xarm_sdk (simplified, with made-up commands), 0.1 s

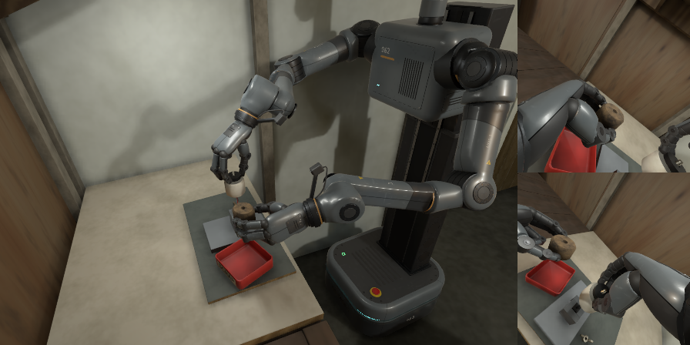R 695 59 210, 5 2 -100, 97 24 5, 27, tips 17 21 124, 25 65 125, 6 66 124, -14 43 56. L 710 199 180, 55 -78 -29, -82 -57 0, 40, tips 17 -18 123, 26 -74 124, 6 -74 124, -14 -43 56. Base. Camera 855 707 653, -28 -78 -55, -92 38 -6
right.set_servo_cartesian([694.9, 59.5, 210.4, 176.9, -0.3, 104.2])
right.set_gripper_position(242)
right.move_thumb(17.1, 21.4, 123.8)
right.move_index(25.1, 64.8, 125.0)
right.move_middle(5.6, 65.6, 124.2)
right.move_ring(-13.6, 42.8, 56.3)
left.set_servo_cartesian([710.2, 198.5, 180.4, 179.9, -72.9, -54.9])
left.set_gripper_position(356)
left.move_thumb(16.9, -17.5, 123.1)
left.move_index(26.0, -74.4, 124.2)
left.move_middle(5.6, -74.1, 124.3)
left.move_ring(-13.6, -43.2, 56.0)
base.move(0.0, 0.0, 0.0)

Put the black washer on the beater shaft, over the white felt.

right.set_servo_cartesian([695.1, 59.5, 210.3, 176.9, -0.3, 104.2])
right.set_gripper_position(113)
right.move_thumb(17.1, 29.3, 122.8)
right.move_index(25.1, 60.8, 124.0)
right.move_middle(5.6, 61.6, 123.2)
right.move_ring(-13.3, 42.0, 56.9)
left.set_servo_cartesian([710.4, 198.6, 180.3, 179.9, -72.9, -54.8])
left.set_gripper_position(219)
left.move_thumb(18.3, -32.5, 120.3)
left.move_index(27.0, -68.4, 123.4)
left.move_middle(4.6, -65.6, 121.8)
left.move_ring(-13.5, -43.2, 55.9)
